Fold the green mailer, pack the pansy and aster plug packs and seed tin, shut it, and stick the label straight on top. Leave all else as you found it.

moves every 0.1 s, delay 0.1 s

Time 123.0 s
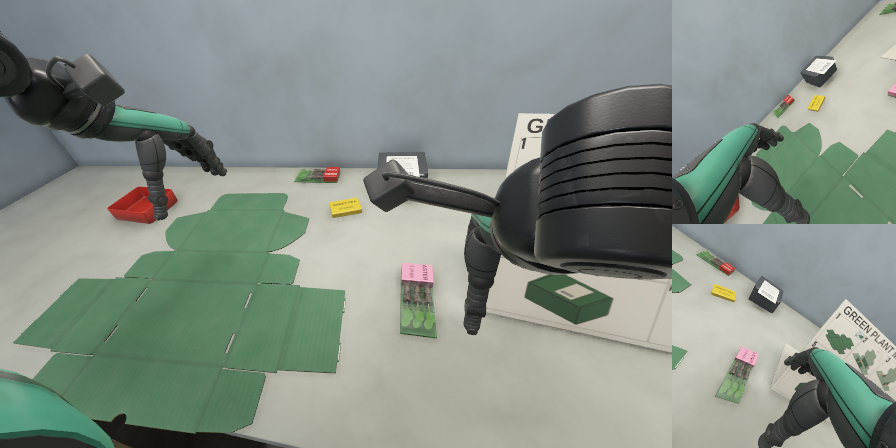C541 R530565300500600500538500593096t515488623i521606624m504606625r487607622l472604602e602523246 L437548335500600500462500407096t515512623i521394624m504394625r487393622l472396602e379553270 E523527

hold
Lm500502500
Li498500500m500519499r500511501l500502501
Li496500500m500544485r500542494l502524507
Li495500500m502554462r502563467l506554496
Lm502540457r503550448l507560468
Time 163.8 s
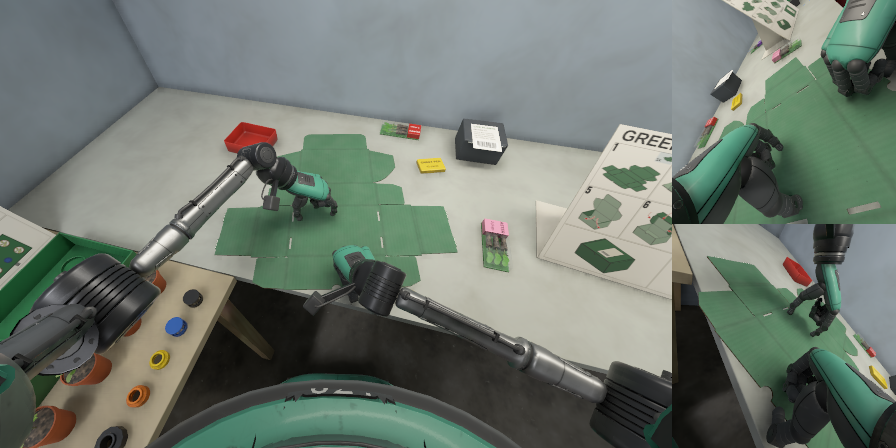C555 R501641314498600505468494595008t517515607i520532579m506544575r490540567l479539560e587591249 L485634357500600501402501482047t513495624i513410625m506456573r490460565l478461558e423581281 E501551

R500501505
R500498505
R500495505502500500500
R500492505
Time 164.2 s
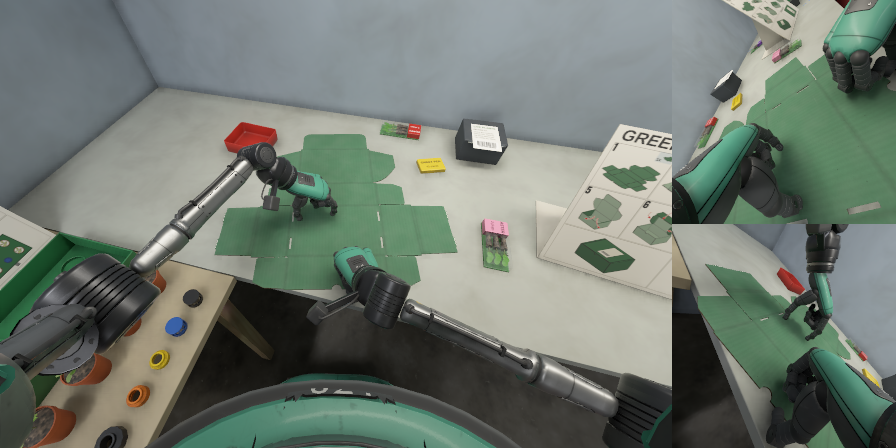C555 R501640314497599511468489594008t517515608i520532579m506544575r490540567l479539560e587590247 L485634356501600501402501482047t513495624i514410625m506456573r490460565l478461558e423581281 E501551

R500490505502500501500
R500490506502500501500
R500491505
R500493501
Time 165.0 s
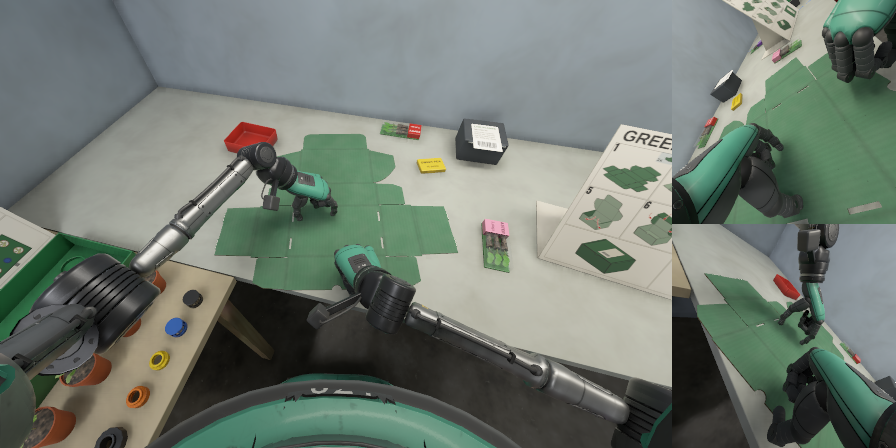C555 R501637312496599515468485594006t516517607i520532579m506544575r490540567l479539560e589590244 L485634356501600501402501482047t513495624i514410625m506456573r490460565l478461558e423581280 E501551

hold
R500501501
hold
hold
hold
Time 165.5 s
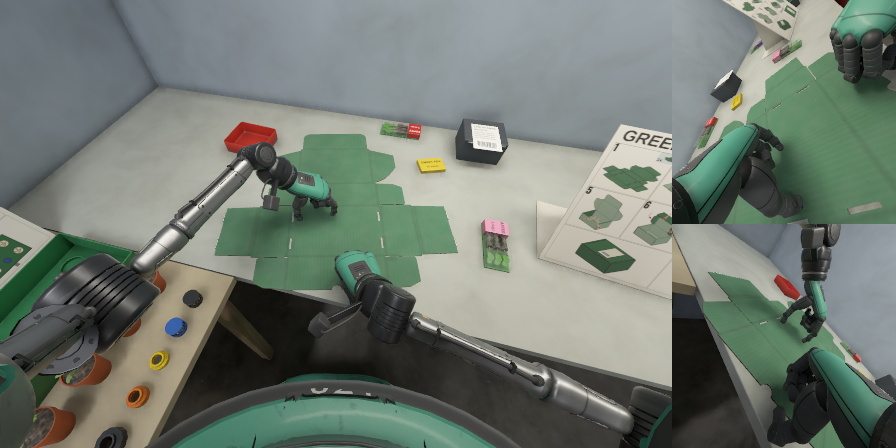C555 R501638311495599515468484593006t516517607i520532579m506544575r490540567l479539560e589590244 L485634356501600501402501482047t513495624i514410625m506456573r490460565l478461558e423581280 E501551

R500505503502500500500
R500510505503500501500
R500509506
R500504508
R500504509
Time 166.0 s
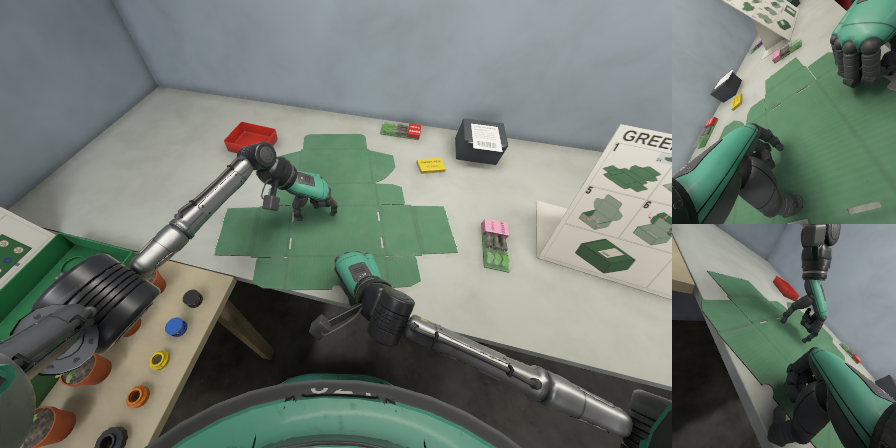C555 R501640312494598518468481593006t516517607i520532579m506544575r490540567l479539560e589591244 L485634356501600501402501482047t513495624i514410625m506456573r490460565l478461558e423581281 E501551

R500504509
hold
R501503506
R501500505e502499503
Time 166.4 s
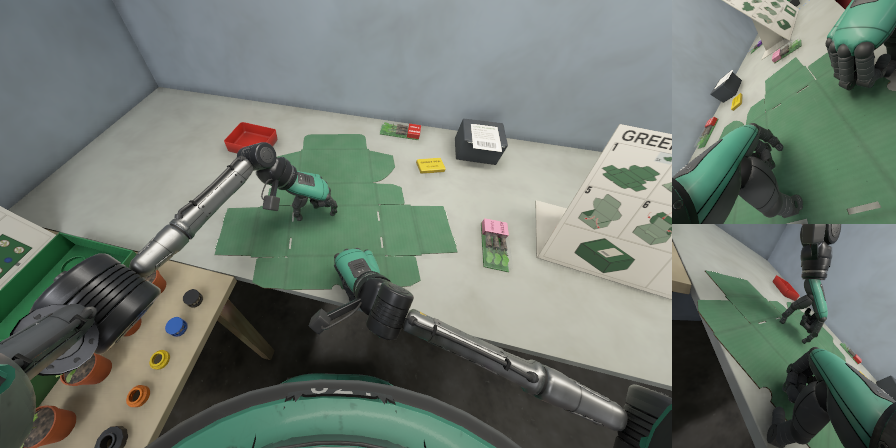C555 R500640314494598517468482593007t516516607i520532579m506544575r490540567l479539560e588591245 L485634357500600501402501482047t513495624i513410625m506456573r490460565l478461558e423581281 E501551

R501497505e502498504
R500494505
R500492505
R500493505501500500500
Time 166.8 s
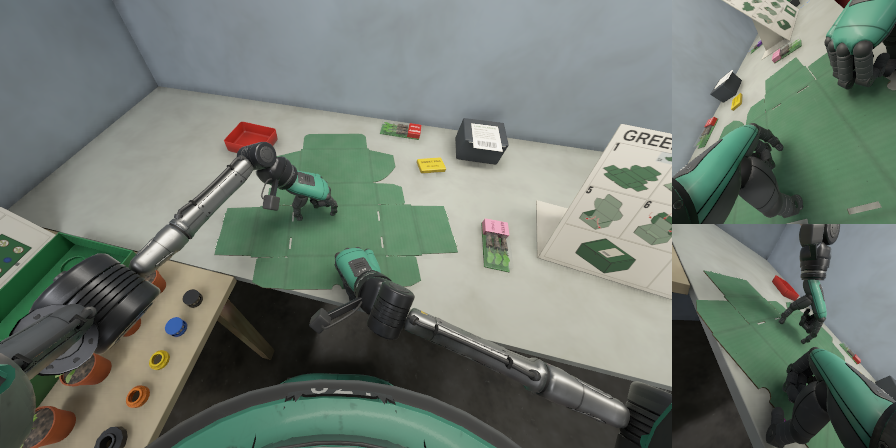C555 R501639314494598518468481593008t517515608i520532579m506544575r490540567l479539560e589590245 L485634356501600501402501482047t513495624i514410625m506456573r490460565l478461558e423581280 E501551

hold
hold
hold
R500494505501500500500
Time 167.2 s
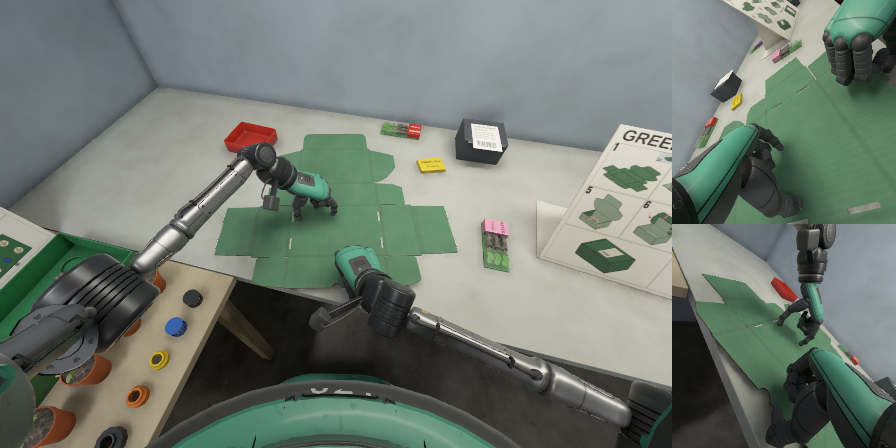C555 R501638314494598518469481593008t517515608i520532579m506544575r490540567l479539560e589590245 L485634356501600501402501482047t513495624i514410625m506456573r490460565l478461558e423581281 E501551

R500489506502500500500
R500484508503500501500
R500483510503500501500
R500484509502500501500
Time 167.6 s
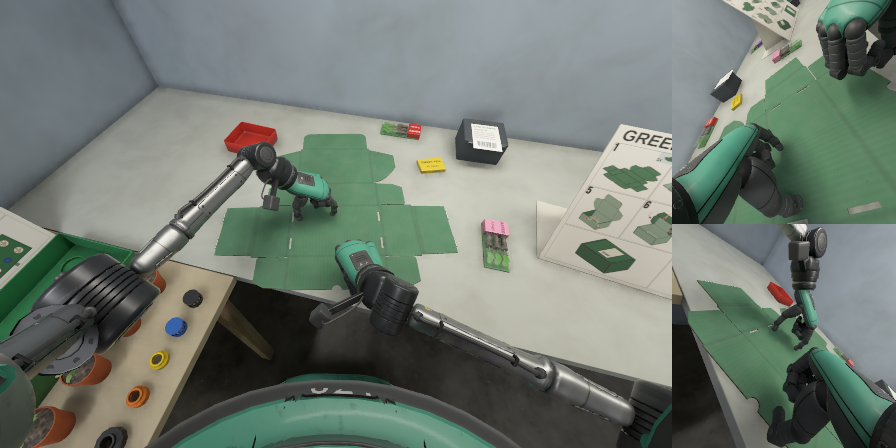C555 R501632316493597522469477592006t516517607i520532579m506544575r490540567l479539560e590589246 L485634356501600501402501482047t513495624i514410625m506456573r490460565l478461558e423581280 E501551

R500485509502500500500
R499490507
hold
hold
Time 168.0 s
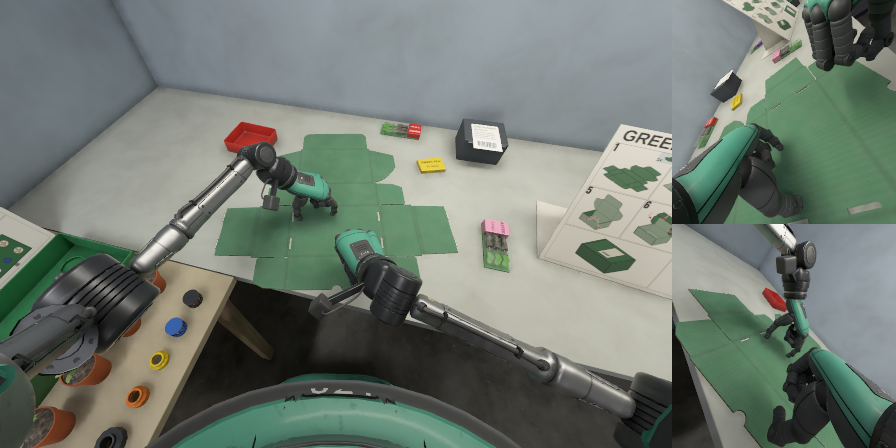C555 R501628318493597524469475592006t516517607i520532579m506544575r490540567l479539560e590589247 L485634356501600501402501482047t513495624i514410625m506456573r490460565l478461558e423581280 E501551

hold
R481503497501497501500
R462505493502494501500e477512506
R451506490502493501500e469514508
R451505491502493501500e468512507
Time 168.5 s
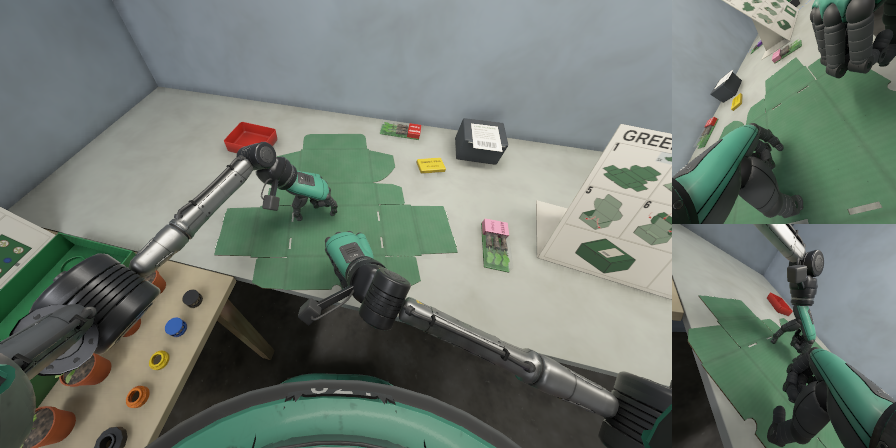C555 R491629316491596525464473590006t516517607i520532579m506544575r490540567l479539560e582593249 L485634356501600501402501482047t513496624i514411625m506456573r490460565l478461558e423581280 E501551

R451505491502493502500e467511506
R452506491503493502500e467510505
R455510492503494501500e469508504
R459514494502495501500
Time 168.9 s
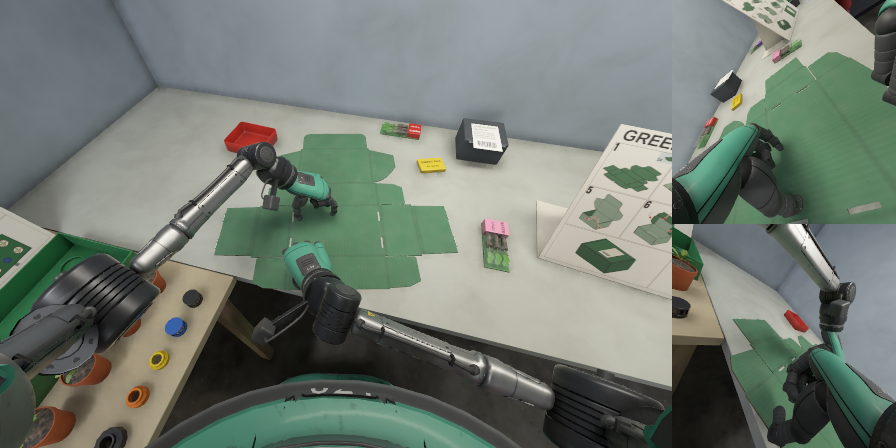C555 R470631312486595527456469585006t516517607i520532579m506544575r490540567l479539560e568597251 L485634356501600501402501482047t513496624i514411625m506456573r490460565l478461558e423581280 E501551

R465520497502496502500
R472524500502496502500
R484524502
R495521504
